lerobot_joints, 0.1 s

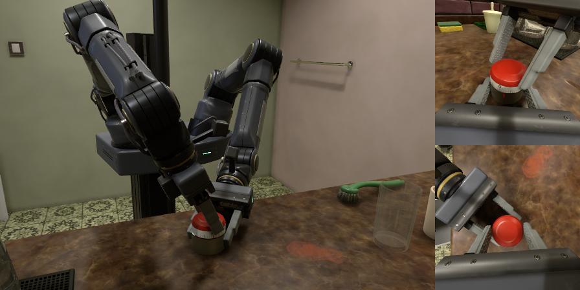R joints 11 52 3 62 3 62 89, 626 -223 62, 8 42 -91, 98 -19 0, 61. L joints -21 77 5 75 140 28 3, 623 -218 21, 55 -76 -34, -81 -59 0, 61. Torso joints 516. Camera 1060 -506 352, -79 55 -29, 57 82 2
{"right_j1.pos": 10.9, "right_j2.pos": 51.9, "right_j3.pos": 2.9, "right_j4.pos": 61.6, "right_j5.pos": 3.3, "right_j6.pos": 62.4, "right_j7.pos": 89.2, "right_grip.pos": 55, "left_j1.pos": -20.6, "left_j2.pos": 76.9, "left_j3.pos": 5.1, "left_j4.pos": 74.8, "left_j5.pos": 140.3, "left_j6.pos": 28.1, "left_j7.pos": 2.6, "left_grip.pos": 55, "t1.pos": 516.5}

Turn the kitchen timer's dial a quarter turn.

{"right_j1.pos": 9.6, "right_j2.pos": 49.3, "right_j3.pos": 0.8, "right_j4.pos": 66.7, "right_j5.pos": 5.2, "right_j6.pos": 56.0, "right_j7.pos": 96.9, "right_grip.pos": 46, "left_j1.pos": -20.9, "left_j2.pos": 77.1, "left_j3.pos": 4.9, "left_j4.pos": 74.4, "left_j5.pos": 140.8, "left_j6.pos": 27.5, "left_j7.pos": 2.5, "left_grip.pos": 46, "t1.pos": 516.3}
